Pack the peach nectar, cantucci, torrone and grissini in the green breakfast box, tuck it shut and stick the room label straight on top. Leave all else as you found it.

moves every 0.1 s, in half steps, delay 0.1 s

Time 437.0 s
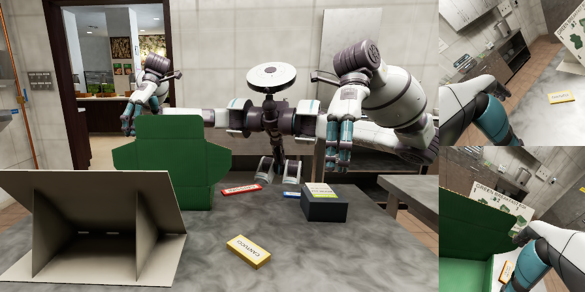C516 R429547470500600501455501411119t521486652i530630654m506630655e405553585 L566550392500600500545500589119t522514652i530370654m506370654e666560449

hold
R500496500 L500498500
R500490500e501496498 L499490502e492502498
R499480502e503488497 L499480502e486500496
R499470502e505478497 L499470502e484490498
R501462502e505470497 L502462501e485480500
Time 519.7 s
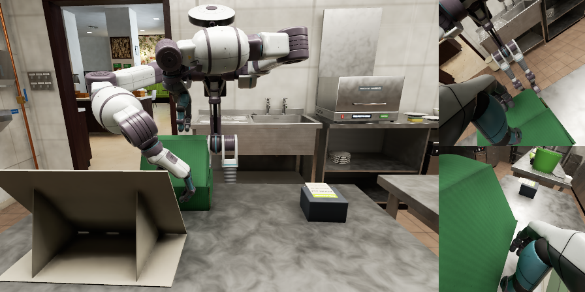C516 R455596440478593528596526491060t522518653i530598655m505598655e377511509 L463546472499598479495479402048t521477653i530408655m506408654e563477486

L501502498
hold
R500500500
L500500500
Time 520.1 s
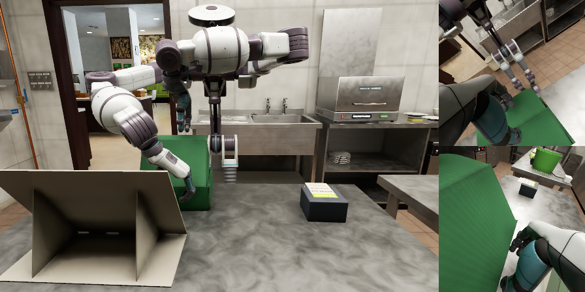C516 R455596440478593528596526491060t522518653i530598655m505598655e377511509 L463546471499598479495479402048t521477653i530408655m506408654e563477486

hold
hold
L497516495500498500500
L494530492500496500500
L496540493
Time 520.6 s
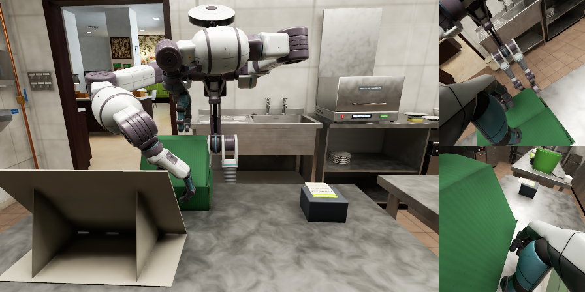C516 R455596440478593528596526491060t522518653i530598655m505598655e377511509 L463547471499598479495479402048t521477653i530408655m506408654e563477486

L499538498
L499540510e502516499
R500500500 L501544521e504516499
L501548525e506518500
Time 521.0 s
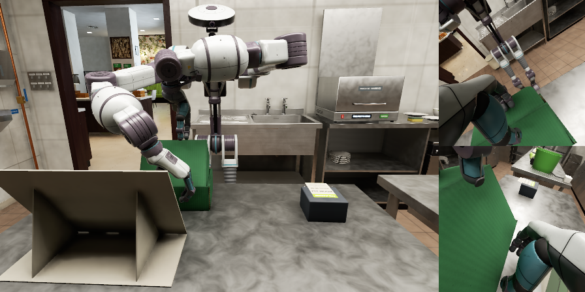C516 R455596439478593528596526491060t522518653i530598655m505598655e377511509 L462555471500598479497479402049t521477653i530408655m506408654e562482486

L501546521
L500546515498500501500
L499542510494500500500m500500501
L500538508487500501500
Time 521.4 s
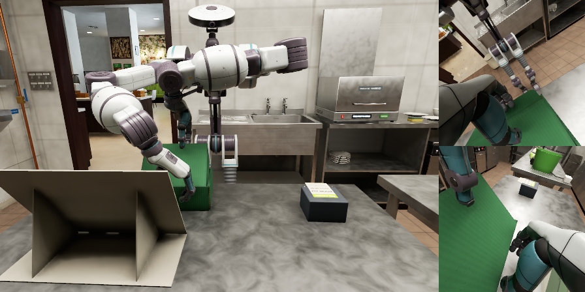C516 R455596440478593528596526491060t522518653i530598655m505598655e377511509 L463564476499598479497479402049t521477653i530408655m506407654e563486486

L500534506484500500500
L501532504485500500500e504496501
L500528500489500501500m500502500
L499526498492500500500
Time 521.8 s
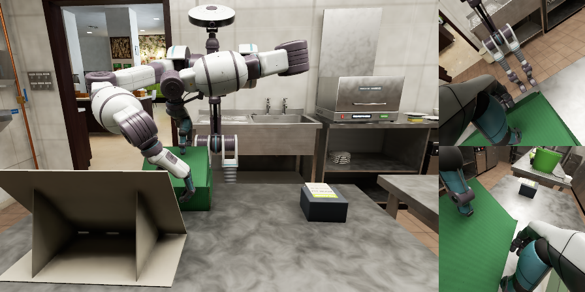C516 R455596440478593528596526491060t522518653i529598655m505598655e377511509 L463571477499595470497470405049t521477653i530408655m506407655e564487486

L501528498492500500500
L499534504485500500500
Ri501500500 L499538510479500501500
L500534515477500500500i501501500
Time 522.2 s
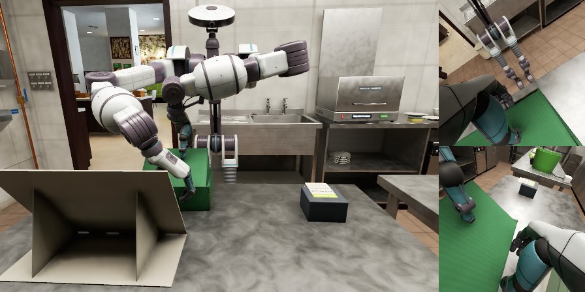C516 R455596440478593528596526491060t522518653i529598655m505598655e377511509 L463576477499593464497464407049t521477653i530407655m506407655e564488486

L500528515479500501500e498490499
L500524515481500501500t500499501m501502499
L501522513485500500500
L500514506492500500500
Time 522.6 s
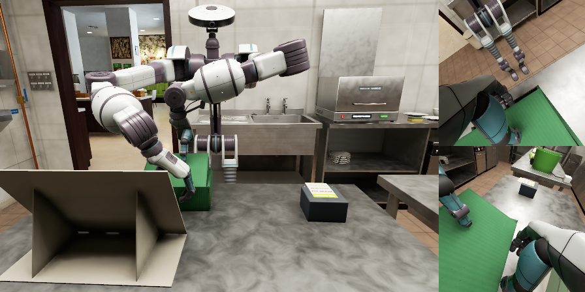C516 R455596440478593528596526491060t522518653i530598655m505598655e377511509 L463582480498587450497450413050t521478653i530407655m506408655e564487486

L502506501496500501500t500497500
Ri500500499 Lt500496500m500502500
L501502498500500500500t500495499i499502500
Lm499502500
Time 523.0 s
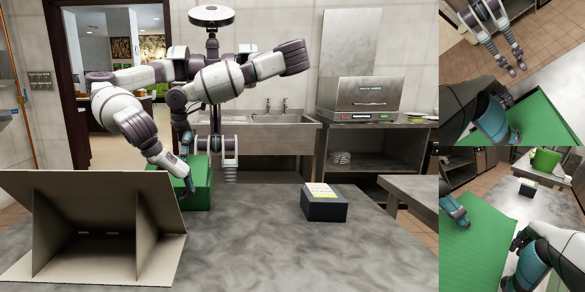C516 R455596440478593528596526491060t522518653i530598655m505598655e377511509 L463583480498584446497446416051t521479654i530407655m506407654e564487486

R492492492t500503500i500497501m500496500 L501500498508500500500
R479476480500498500500t500507500i500493501m500493500 L500498500521500499500t501495499
R461464475500496500500t500510500i500490501m500490500 L500498500529500500500t501494500
R447462480t499511500i500489500m500489500 L500500500534500499500
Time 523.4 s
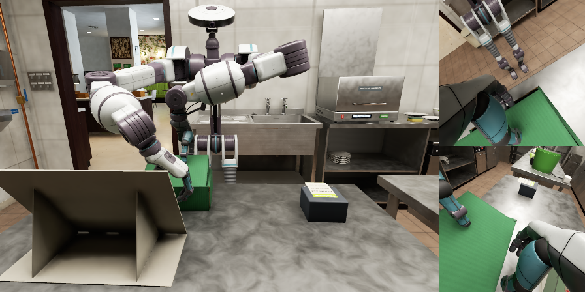C516 R453594438477593528596526491054t522521653i530595655m505595655e377510509 L463583481498588452497452413051t521479653i530407655m505407655e564488486

R432466490t499510500i500489500m500489500e470478513 L501500498535500499500t501492499
R418464498t500509500i500493500m500494500e457474522 L499500498535500499500e492526500
R410464505t500504500i500494500m500494500e449474530 L498504499535500499500i500502500
R406466510t500503500 L499512502537500500500
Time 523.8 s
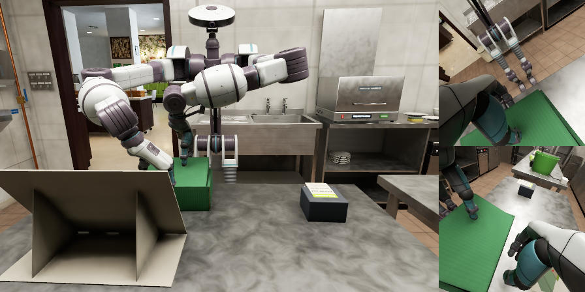C516 R441587435477593527596526493029t521533653i530582655m505582655e372506511 L463583481499596473497473404047t521476653i529408655m505409655e563494486

R407468514498498499500t500503500 L501524504535500499500i500499500m500499500
R412466518495498497500t500504499i500496499m501498499 L501530502527500499500
R420466528489498493500t500501500i500499500m501500500e428482559 L499528504515500498500
R425470542486496490500t500501500e420484574 L498526506t501499500
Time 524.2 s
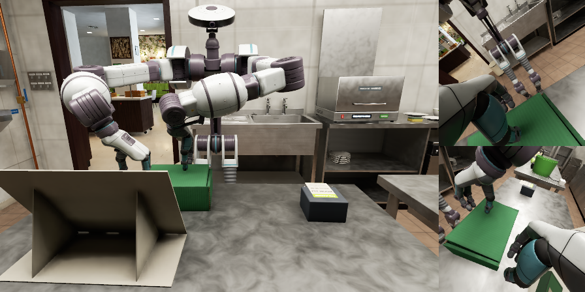C516 R423580438478594525597524493021t521537653i530578655m506578655e360503520 L463586482499600495497495400045t521473653i529408655m505408654e561502486

R429470555481494487500e411488590 L498520506
R435472565478492482500e410496604 Lt500500501
R437474572475492479500e410500619 Lt500501500
R437476572473492476500e417500625 L500504500502500501500
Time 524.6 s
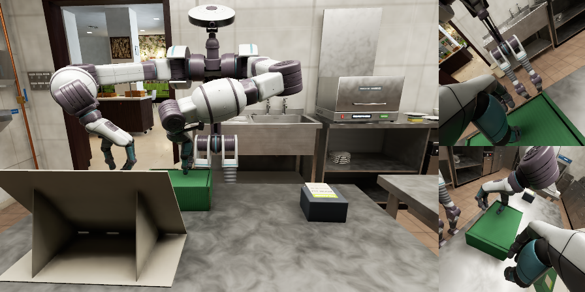C516 R409574448486598512599515494020t521538653i530578655m506579655e343500537 L463590483500600497497497400045t522474653i529408655m505408654e559504486

R450482555478494482500 Lt499501500
R474492528
Lt499501501
Lt498501500
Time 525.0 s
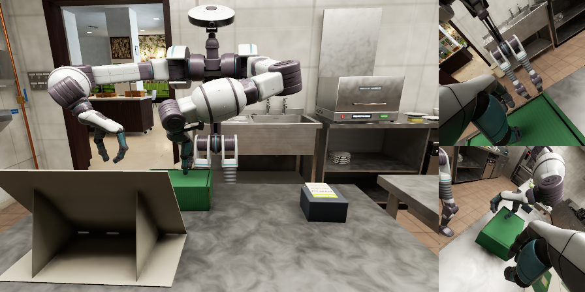C516 R400570459497600496600503497020t522538653i530578655m506579655e330500557 L462590483500600497497497400047t523475653i529408655m505408654e559504486

R503502497
R500500500 L501500498t499499500i500502500m500502500
L500476500t500496500i500506500m500505500
L504450499500500500500t500493500i500509500m500508500e511468499
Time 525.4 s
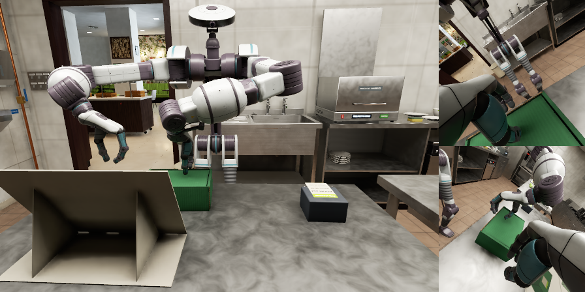C516 R400571458497600497600503497020t522538653i530578655m506579655e331500556 L463590483500600497497497400045t521474653i529408655m505408654e559504486

L531436492492502500500t500491500i500510500m500510500e535448501
L563446488484504500500t500497500i500506500m500505500e564444509
L593468484477506500500t500498500i500504500m500505500e589454516
L607484479473506501500t500501500i500501500m500501500e601460525
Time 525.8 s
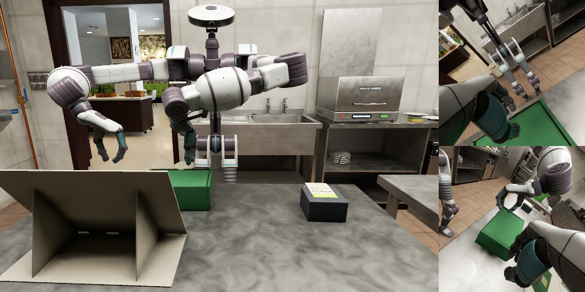C516 R400571458497600497600503497020t522538653i530578655m506579655e331500557 L468580481500600492495492400027t521466653i529419655m505418654e566496486

L614498477473506501500t500496499i500504499m500502499e605468533
L612502476471506500500t500500501i500501500m500501500e606470539
L611506480471506500500t500501500m501500500e604476545
L612508483471506500500t500496499i500503499m500502500e604482551
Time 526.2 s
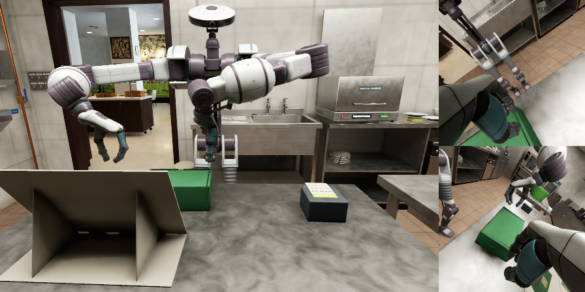C516 R400570458497600497600503497020t522538653i530578655m506579655e331500557 L490578476498596473491472404023t521464653i529422654m505421654e587489493

L614510483473504501500t500498500i500499500m500501500e607488558
L616516486473504501500m500500501e605496564
L614522485472502503500m500499501e603502571
L613522487472502503500m500499500e601504579
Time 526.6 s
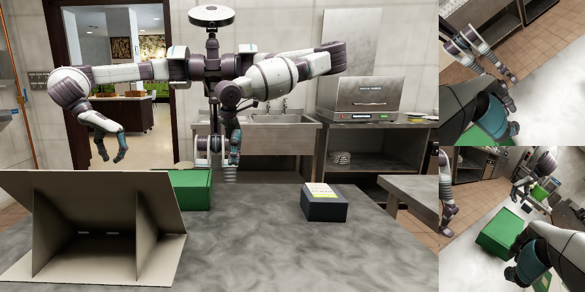C516 R400571458497600497600503497020t522538653i530578655m506579655e331500556 L513580471495589454489454412021t521463653i529422654m506421654e609487504

L612526491472500503500e597508584
L613530495472500503500e595514592
L613530495472498503500e591518599
L613528495470498504500e585518606
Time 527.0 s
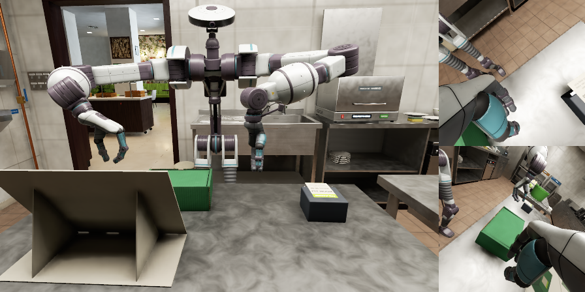C516 R400571458497600497600503497020t522538653i530578655m506579655e331500556 L535585468492578438490437423023t521463653i529421655m506420655e629488520

L612532499468498504500e580520611
L613536504466498503500e575522615
L613532504464498503500
L612534505464498503500
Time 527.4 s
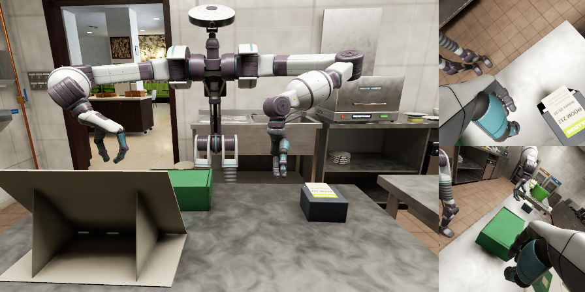C516 R400571458497600497600503497020t522538653i530578655m506579655e331500557 L557590466491563423493422438023t521463653i529421655m506420655e646492542

L606532506466498501500
L594530507468498502500
L577524506475498501500
L561520506481498503500
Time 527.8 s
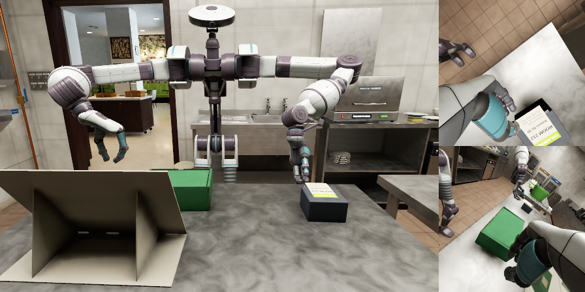C516 R400570458497600497600503497020t522538653i530578655m506579655e331500557 L578595466491543410495410457023t521463653i529421655m506420655e656496564

L535512501487498501500
hold
hold
hold
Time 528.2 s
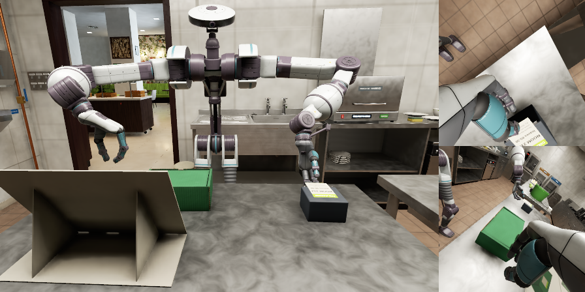C516 R400570458497600497600503497020t522538653i530578655m506579655e331500557 L586597467491534406497406466023t521463653i529421655m506420655e658497572

L493500488
L488500474
L488500468
L493500471t500498500i500502500m500502500
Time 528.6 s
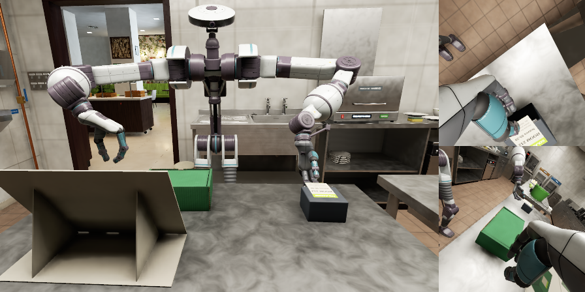C516 R400570458497600497600503497020t522538653i530578655m506579655e331500556 L585597464492534406497406466023t521463653i529421655m506420655e657497569

L497500472t500495500i500505500m500505500
L499498475t500495500m500505500
L498498485t500495500i500505500m500505500
Lt500495500i500505500m500505500
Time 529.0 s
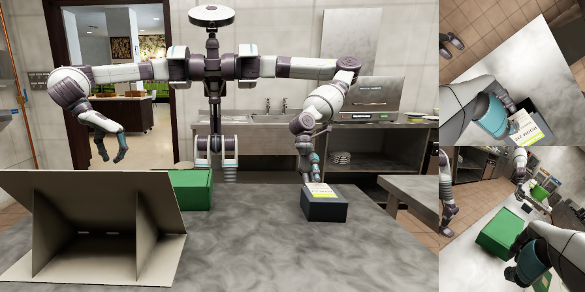C516 R400571458497600497600503497020t522538653i530578655m506579655e331500556 L584597459491534406497406466015t521460653i529425655m506424655e656498565

L500500500t500496500i500505500m500505500
Lt500495500i500506500m500505500
Lt500495500i500506500m500505500
Lt500495500i500505500m500505500
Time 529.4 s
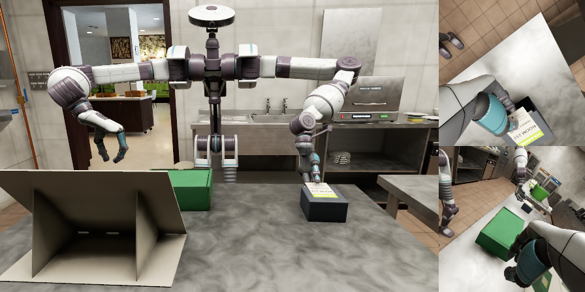C516 R400570458497600497600503497020t522538653i530578655m506579655e331500556 L584597458492534406497406466004t522454653i529430655m506430655e656498564

Lt500499499i500502499m500501499
Lt500496498i500503498m500501499
Lt501493497i500504498
hold
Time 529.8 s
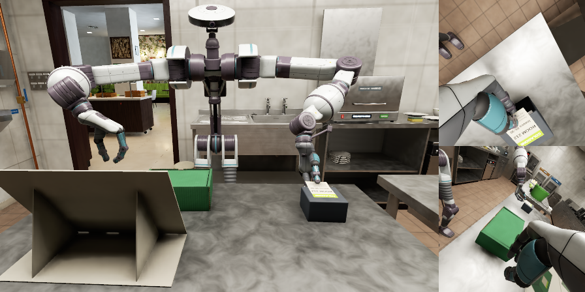C516 R400570458497600497600503497020t522538653i530578655m506579655e331500556 L584597458492534406497406466000t521452653i529434654m506433654e656498564

hold
hold
hold
Lm500502499
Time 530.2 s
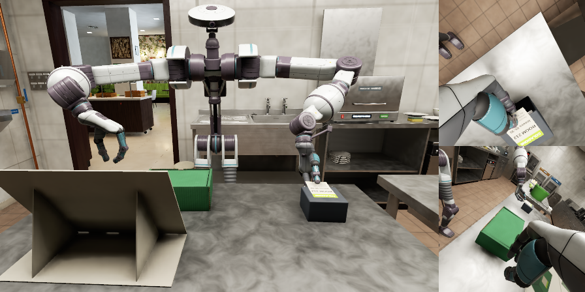C516 R400571458497600497600503497020t522538653i530578655m506579655e331500556 L584597458492534406497406466000t522451653i530434654m506433654e656498564

L501500502
hold
hold
L501494502506500500500
